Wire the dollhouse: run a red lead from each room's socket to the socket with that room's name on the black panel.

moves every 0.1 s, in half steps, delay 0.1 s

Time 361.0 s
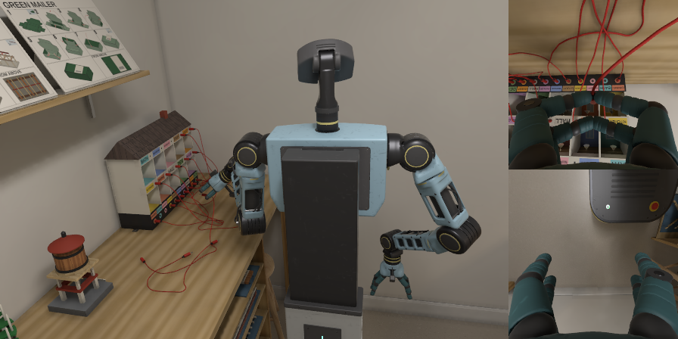C521 R607756566500600500404500528112t519434631i519566631m481566631r481434631e633662506 L432679648425561526467500406002t519509609i519491609m481495608r481505608e484669560

L508508518503490506500t500489492i500516487m500514488r500487489
Lt500492494i500512491m500510492r500491492
Lt500493495i500510492m500509493r500492494
L500500497
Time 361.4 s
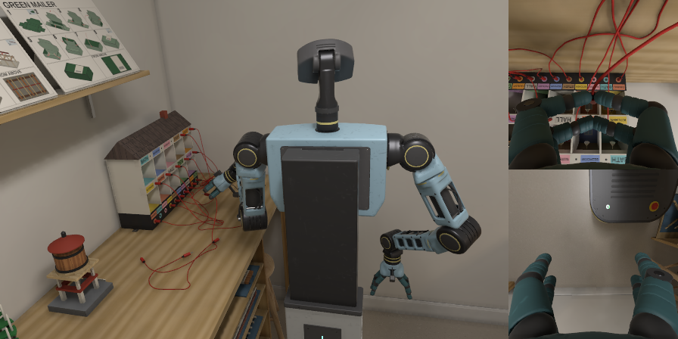C521 R607756566500600500404500528112t519434631i519566631m481566631r481434631e633662506 L433680651421557523472500404002t519509609i519491609m481495608r481505608e485668565

hold
hold
hold
hold
L498498496
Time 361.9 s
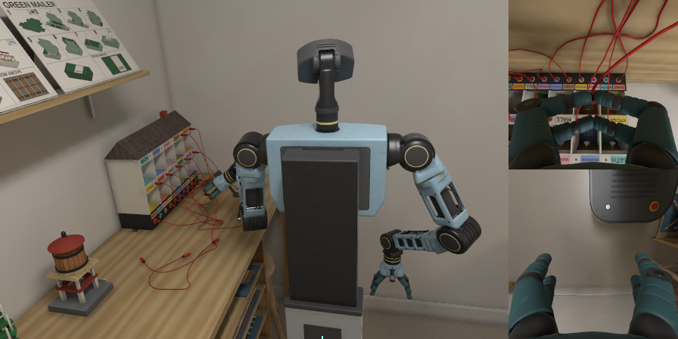C521 R607756566500600500404500528112t519434631i519566631m481566631r481434631e633662506 L433680651421557523472500404002t519509609i519491609m481495608r481505608e485668565

hold
hold
hold
hold
L496530499498500493500
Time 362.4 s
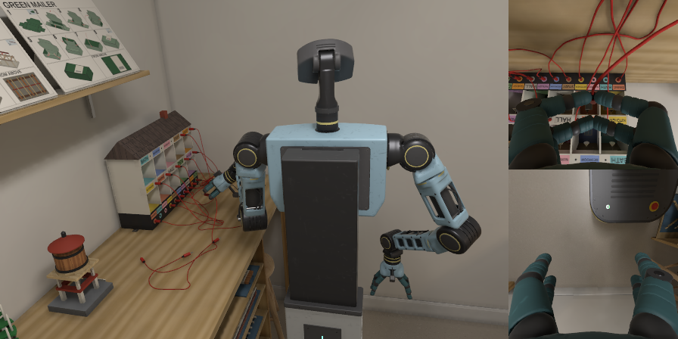C521 R607756566500600500404500528112t519434631i519566631m481566631r481434631e633662506 L433680651421557523472500404002t519509609i519491609m481495608r481505608e485668565

L487562502495502485500
L475586504494502478500
L459588508494502478500t500492494i500512491m500510492r500490492
L444578513494502480500t500491493i500514489m500512490r500488490
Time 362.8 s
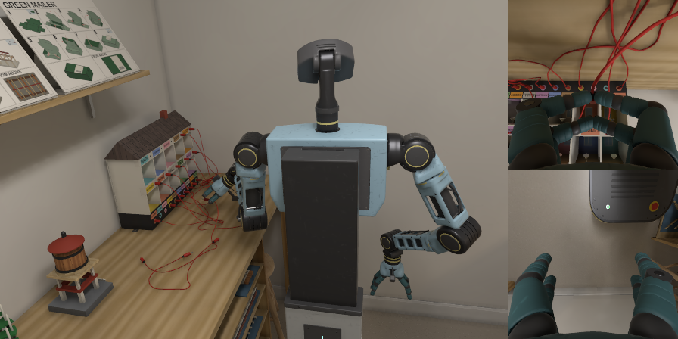C521 R607756566500600500404500528112t519434631i519566631m481566631r481434631e633662506 L432688651425563522472500404002t519509609i519491609m481495608r481505608e485668565

L428562518495502485500t500490492i500515487m500514488r500486488
L417542521497502489500t500488490i500517485m500516485r500485486
L409524524500502492500t500487488i500519482m500517483r500483483
L403512524t500486487i500520480m500518481r500482481
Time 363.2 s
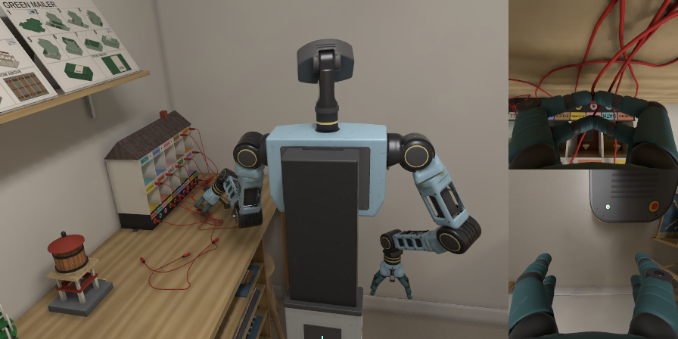C521 R607756566500600500404500528112t519434631i519566631m481566631r481434631e633662506 L421700654432570520471500404002t519508609i519491609m481495608r481505608e480666570

L400504527
L399500526r500482482
L402498525
L413498522
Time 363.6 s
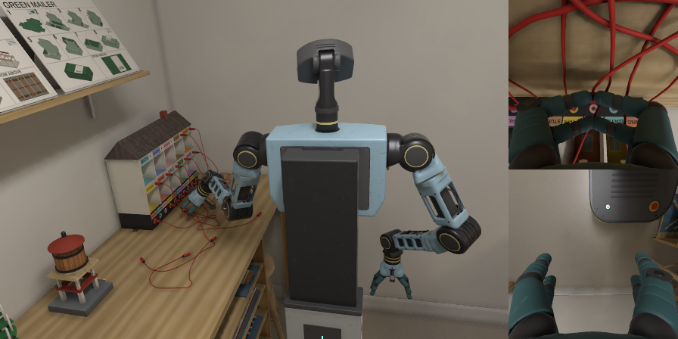C521 R607756566500600500404500528112t519434631i519566631m481566631r481434631e633662506 L405702659433572520471500404002t519508609i519491609m481496608r481505607e471661577

L428498518
L447496513
L463496507
L480496503
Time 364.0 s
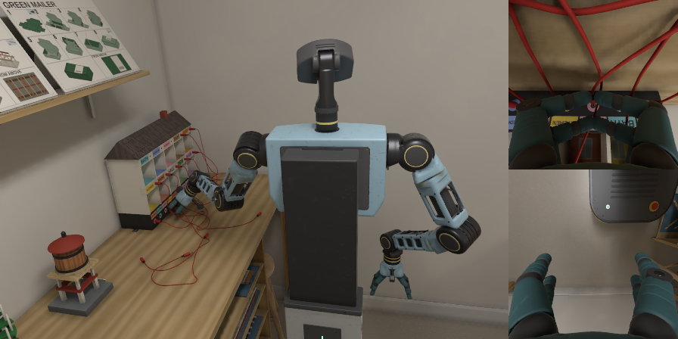C521 R607756566500600500404500528112t519434631i519566631m481566631r481434631e633662506 L392702662433572521471500404002t519508609i519491609m481496608r481505607e464655583

Lt500488490i500518484m500516485r500485486
Lt500491493i500514489m500512490r500489491
Lt500493495i500511492m500509493r500492494
hold
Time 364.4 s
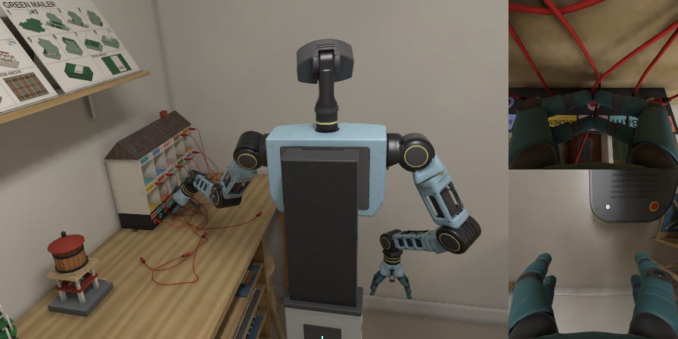C521 R607756566500600500404500528112t519434631i519566631m481566631r481434631e633662506 L389702663433572521470500404002t519509609i519491609m481495608r481505608e462653585

hold
hold
hold
L501496499
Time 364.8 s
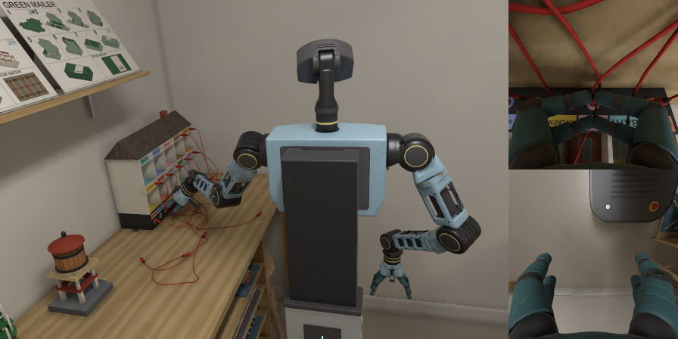C521 R607756566500600500404500528112t519434631i519566631m481566631r481434631e633662506 L389702663433572521470500404002t519509609i519491609m481495608r481506608e462653585

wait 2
L499496501
L496496502
L492496503
L487498502
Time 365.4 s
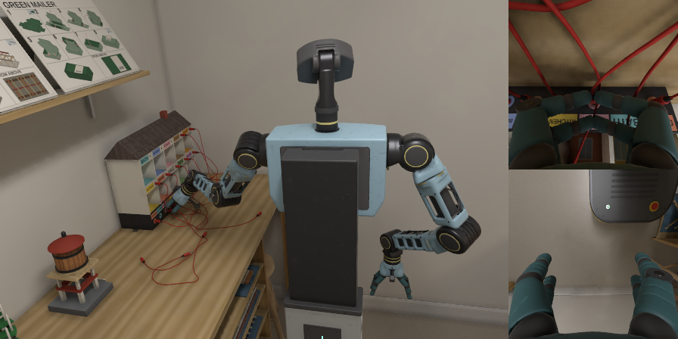C521 R607756566500600500404500528112t519434631i519566631m481566631r481434631e633662506 L389702664433572521471500404002t519509609i519491609m481495608r481506608e462653585

L487498502
L487498502
L487498502
L484498502t500492494i500512491m500510491r500490492
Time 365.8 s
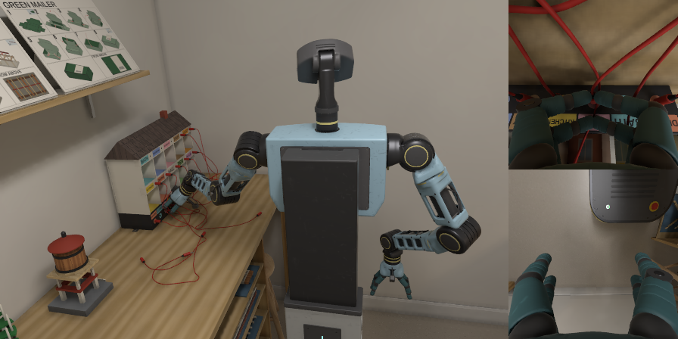C521 R607756566500600500404500528112t519434631i519566631m481566631r481434631e633662506 L387702664433572521471500404002t519508609i519490609m481495608r481506608e461651587

Lt500491493i500514489m500512489r500488490
Lt500490492i500516487m500514488r500486488
Lt500488490i500517484m500516485r500485485
Lt500487489i500519482m500517483r500483483
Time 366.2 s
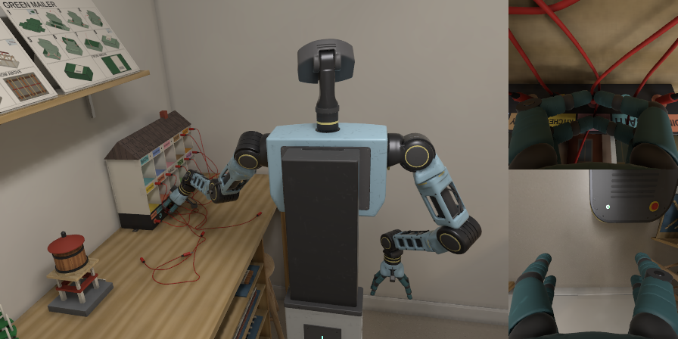C521 R608756566500600500404500528112t519434631i519566631m481566631r481434631e633662506 L386702665433572521471500404002t519508609i519490609m481495608r481505608e460650588

Lt500486488i500520480m500518481r500482482
Lr500482482
L494498500502500507500t500485485i500522476m500520477r500480478
L494498500506500517500t500484485
L494496500508500527500i500523475
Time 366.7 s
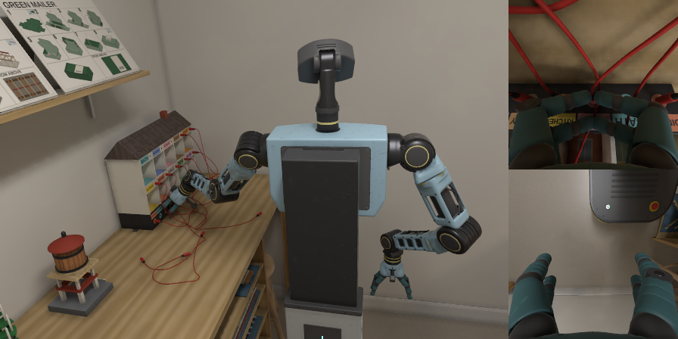C521 R608756566500600500404500528112t519434631i519566631m481566631r481434631e633662506 L386702665432571521471500404002t519508608i519490609m481496608r481505607e460650588

L494494500511500532500
L492496500509500528500
L486498500
L483500500
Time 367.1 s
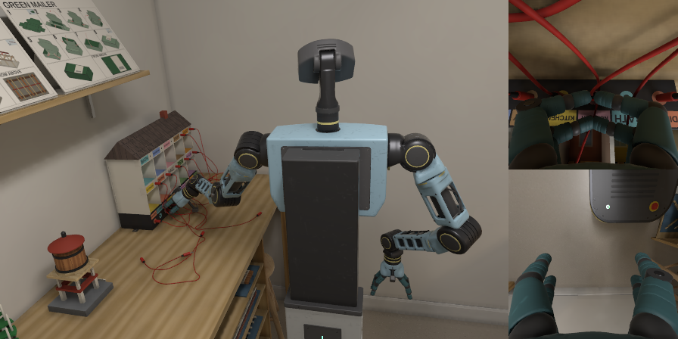C521 R608756566500600500404500528112t519434631i519566631m481566631r481434631e633662506 L386701665422558524471500404002t519508608i519490609m481496608r481505607e461652585

L479502502502502504500
L479502502
L479502502
L477500503
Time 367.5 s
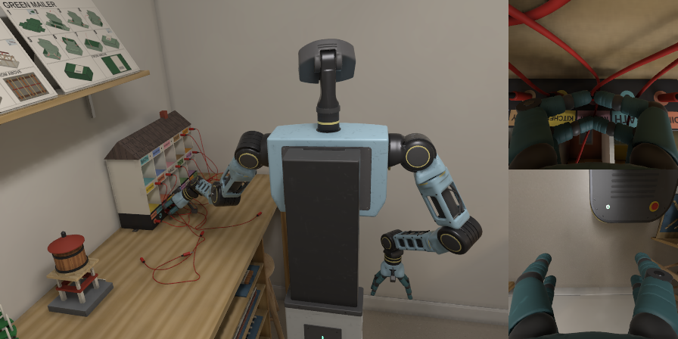C521 R608757565500600500404500528112t519434631i519566631m481566631r481434631e633662506 L385701665421556525470500405002t519508608i519491609m481496608r481505607e461652585

hold
L479498502
hold
hold
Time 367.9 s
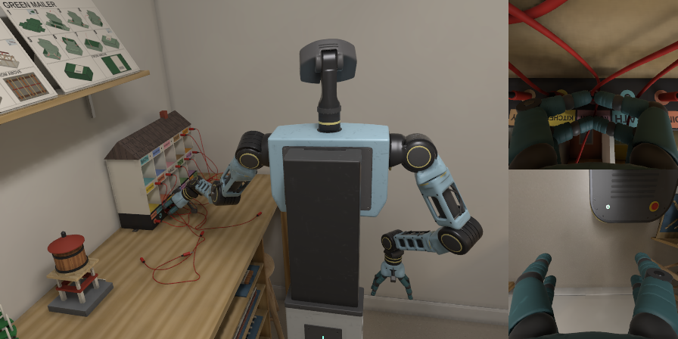C521 R608757565500600500404500528112t519434631i519566631m481566631r481434631e633662506 L384701665421556525470500405002t519508608i519491609m481496608r481505607e461652586

hold
L494498500
L504496498i500522476
L507496498t500489490i500517483m500514484r500486485
Lt500500497i500505494m500500495r500500496
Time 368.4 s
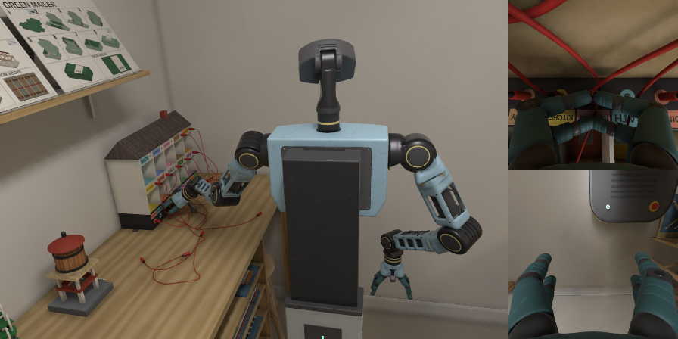C521 R608756566500600500404500528112t519434631i519566631m481566631r481434631e633662506 L384701665421556525470500405002t519508608i519490609m481496608r481505607e461652585

Lt500508501i500494500m500489501r500511501
Lt500509501i500492500m500488501r500512502
L503496497t500509503i500490502
Lt500504501i500494501m500494501
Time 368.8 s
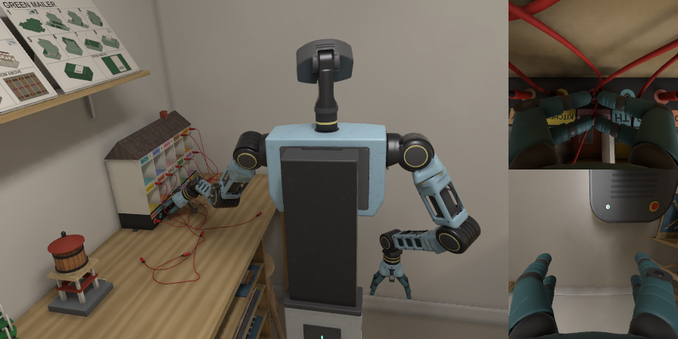C521 R607756566500600500404500528112t519434631i519566631m481566631r481434631e633662506 L385701665421556525470500405010t519514608i519488608m481489608r481511607e461653584

Li500498501
L504496496t500499499
L518488492499498499500t500499500
L536480488498498496500
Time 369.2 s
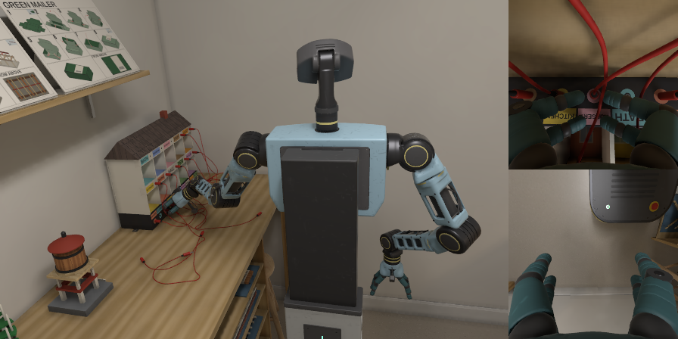C521 R607756566500600500404500528112t519434631i519566631m481566631r481434631e633662506 L385701665421556525470500405019t519518609i519482609m481483609r481517609e461653584

L562472481498498493500
L581468475497498492500
L595472469497498492500
L602478467497498492500
